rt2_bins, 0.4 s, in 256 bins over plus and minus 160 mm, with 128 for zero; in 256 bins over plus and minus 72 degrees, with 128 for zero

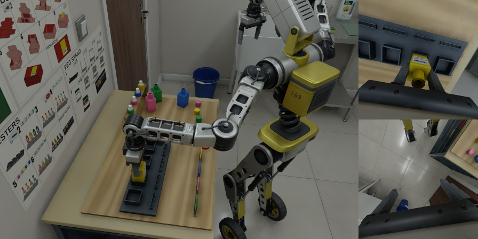R 389 -109 295, 0 0 -100, 0 100 0, 110. L 96 708 93, 0 0 -100, -74 67 0, 44. Base. Camera -541 986 899, 62 -45 -64, -57 -82 2

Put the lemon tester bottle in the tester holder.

0 128 128 128 128 128 128 0 128 128 120 128 128 128 174 128 128 128
